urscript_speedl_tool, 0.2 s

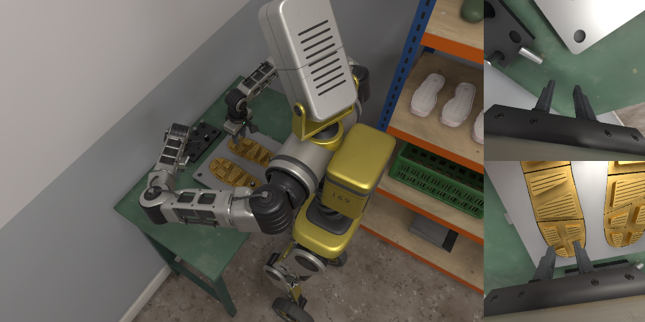R -99 1095 845, -4 100 3, -58 0 -81, 33. L -324 1099 714, -26 97 -2, 8 0 -100, 33. Base. Camera 1169, -7 83 56, 100 8 0

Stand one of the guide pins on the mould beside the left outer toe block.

speedl(in_tool([0.000, 0.000, 0.000, 0.00, 0.00, 0.00]), a=5) # right
rq_move(179) # right
speedl(in_tool([0.026, -0.112, 0.014, -0.43, 0.06, -1.68]), a=5) # left
rq_move(178) # left
set_base([0.000, 0.000, 0.00])
